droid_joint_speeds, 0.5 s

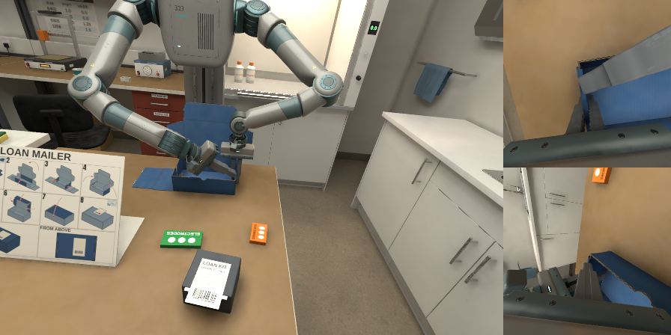R joints 51 13 -92 81 -74 40 33, 437 186 872, -30 76 -57, 0 -60 -80, 0. L joints 56 43 -107 118 -134 69 87, 382 200 801, 1 0 -100, 0 -100 0, 9. Torso joints 879. Base. Camera 1228 206 1388, -85 6 -52, 1 100 9

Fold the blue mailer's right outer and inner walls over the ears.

[0.00, 0.00, 0.00, 0.01, 0.00, -0.01, 0.01, 1.00, 0.04, 0.03, 0.02, 0.08, 0.03, 0.05, 0.00, 0.81, 0.000, 0.000, 0.000, 0.000]
